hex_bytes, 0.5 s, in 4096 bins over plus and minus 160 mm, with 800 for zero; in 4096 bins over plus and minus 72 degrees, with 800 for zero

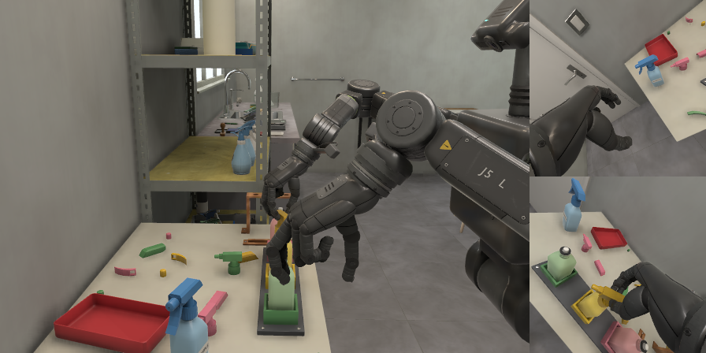R 41 368 1013, -1 100 0, -95 -1 -31, 13, tips 15 31 124, 24 59 125, 7 60 125, -10 42 57, -22 40 52. L 69 272 526, 0 100 0, 100 0 -2, 68, tips 15 -5 124, 24 -88 125, 6 -89 125, -10 -40 66, -22 -39 59. Base. Camera 564, 0 26 97, 100 0 0

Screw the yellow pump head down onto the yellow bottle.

7FF7FA80680A7F9DCDFF28008008008008008008008008008008008007FA8117F27F87FB8048008008004A4800800800800800800800800800800800800800800800800800800
